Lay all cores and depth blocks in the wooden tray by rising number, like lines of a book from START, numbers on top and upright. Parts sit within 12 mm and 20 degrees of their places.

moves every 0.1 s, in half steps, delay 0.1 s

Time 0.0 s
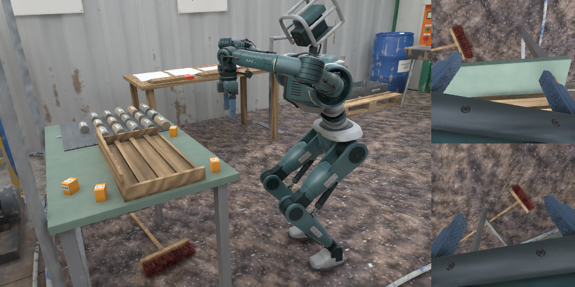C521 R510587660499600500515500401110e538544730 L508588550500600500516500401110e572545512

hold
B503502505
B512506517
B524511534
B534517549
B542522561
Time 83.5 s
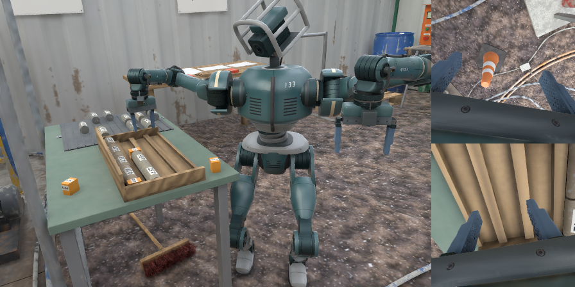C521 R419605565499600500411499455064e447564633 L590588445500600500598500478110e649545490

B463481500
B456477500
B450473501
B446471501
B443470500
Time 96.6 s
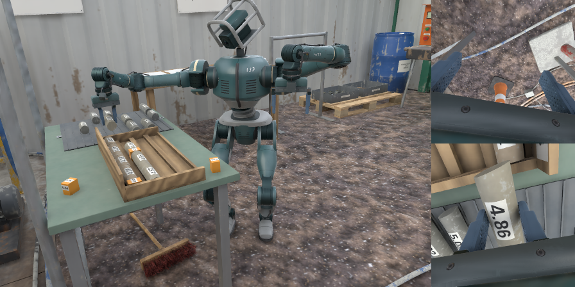C521 R377605589500600500410500455042e394573660 L564588541500600500598500479110e623545587

R579500425e514502435
R571498430e518498437
R560498439500498500500
R536498464
R512498489
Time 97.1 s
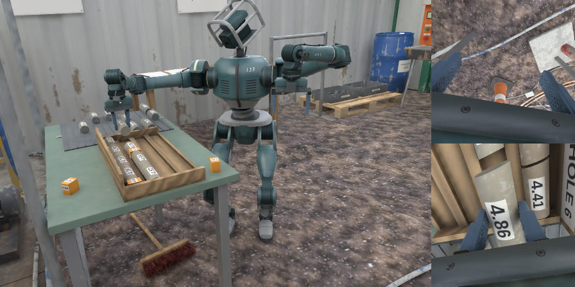C521 R396605571500600500411500454042e398573643 L565588541500600500598500479110e623545587

hold
hold
hold
hold
R502508501
R503522502499502502500
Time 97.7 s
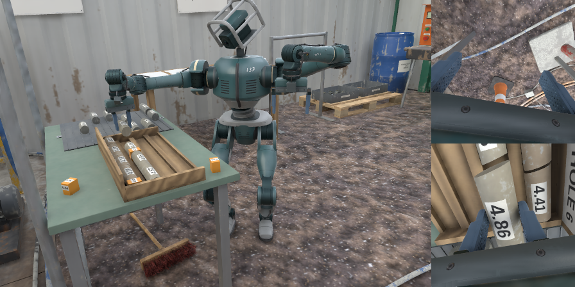C521 R396606570500600500411500455042e399573642 L565588541500600500598500479110e623545587

R502542501
R499556502
R499554502
R500542500
R500524500
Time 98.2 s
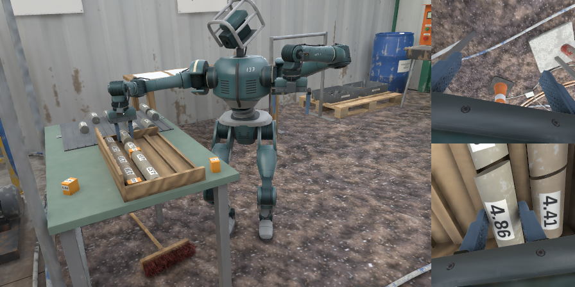C521 R396618570499600500410499455042e398577644 L565588541500600500598500479110e623545587

R502514501500500500510
R502506501
hold
hold
R500496500
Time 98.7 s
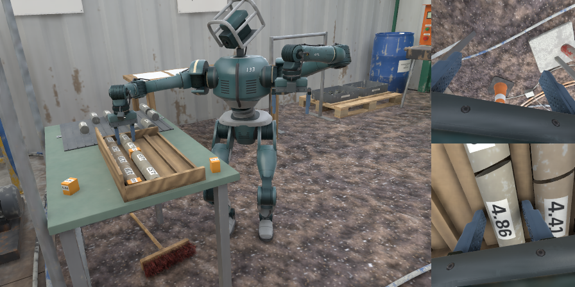C521 R396621571499600500410499455052e398579645 L565588541500600500598500479110e623545587

R500474500
R497448501
R485428512
R468428529500500500512
R446454548
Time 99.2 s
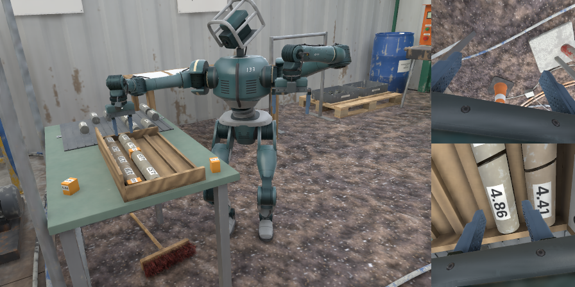C521 R394609572499600500411499455052e398576644 L565588541500600500598500479110e623545587

R430482562
R421498568
R421500568
R423500569
R423500569
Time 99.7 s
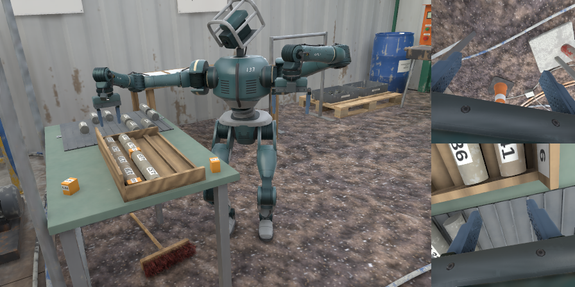C521 R375605589499600500410499455064e394573657 L565588541500600500598500479110e623545587

R421500568
R421500568
R424500567
R424500567
R421500568
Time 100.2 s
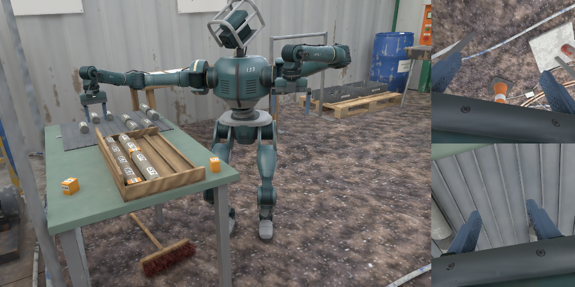C521 R354605608499600500411499455064e393573668 L565588541500600500598500479110e623545587

R421500568
R421500568
R422500566
R430500559
R441500549
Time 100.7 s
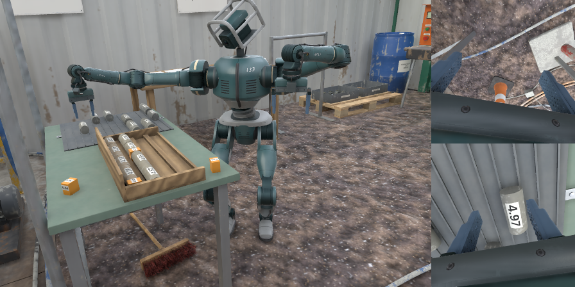C521 R333605626500600500410500455064e393571667 L565588541500600500598500479110e623545587

R465498527
R488498507
hold
hold
R501536498502500501500
